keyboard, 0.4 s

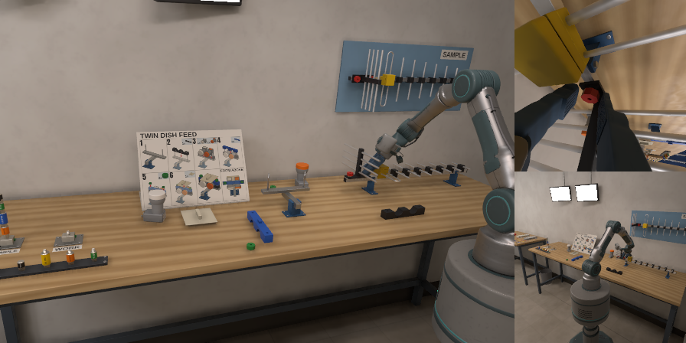R 506 530 1593, -56 82 15, -24 1 -97, 36. Base. Camera 631, 2 33 94, 100 -5 0

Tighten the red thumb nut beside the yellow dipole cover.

> d14 f1 w7 q49
